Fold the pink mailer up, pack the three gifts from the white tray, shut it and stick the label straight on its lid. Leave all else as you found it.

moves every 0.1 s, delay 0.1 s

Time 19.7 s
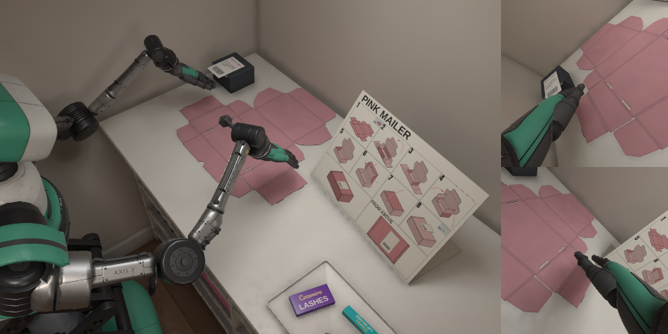C549 R502734449488599488571517569032t564599577i527640601m504651604r483641601l461620589e456705363 L441735532486598490420483442028t555396574i526358599m504347602r482355598l461380589e361727497

R500502501t493503500m500502498l499502497 L501502500i500499499
R502508503t496502499i500503496 L503508502i500499499
R505516506 L506516504
R510524511t500501499 L511526508500499500500i500499498
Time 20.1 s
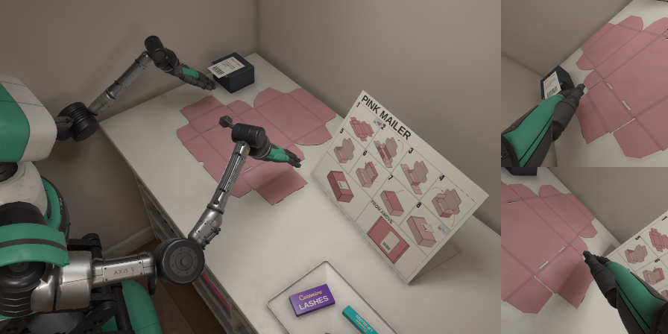C549 R502736449488599488571517569029t556603576i526640601m505653602r482645597l461620588e455705364 L441736532486599490420483442028t555396574i526359600m504347602r482355598l461380589e361727497

R513530514500499501500 L515531510i501498497
R514529513 L515530511
R511524509 L511524509
R506516505 L506516504i500499499
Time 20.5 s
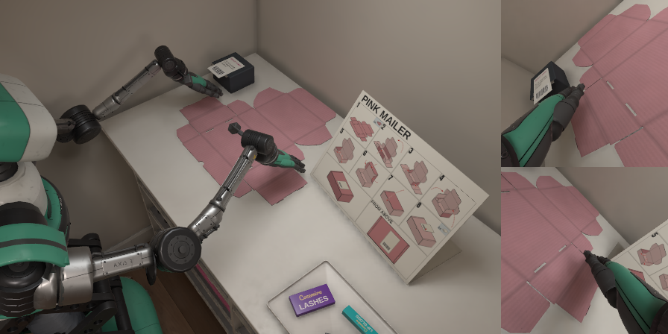C549 R507747454487598487570518569028t556604575i526640601m505653602r482645597l461621588e452704371 L447748536485598490421482442029t555396574i527357598m504347602r482355598l461380588e363728495

R502510502 L502509501
L500504500
hold
hold
